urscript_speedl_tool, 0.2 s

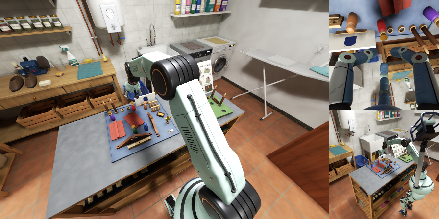R -232 495 611, -29 91 29, -95 -32 4, 30, tips 0 -23 146, 20 12 147, -20 12 147. Base. Camera 684, 0 73 69, 100 0 0

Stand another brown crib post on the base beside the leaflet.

speedl(in_tool([0.061, 0.262, 0.084, -0.05, -0.03, -0.04]), a=5)
rq_move(200)
set_thumb([0.000, 0.000, 0.000])
set_index([0.000, 0.000, 0.000])
set_middle([0.000, 0.000, 0.000])
set_base([0.000, 0.000, 0.00])
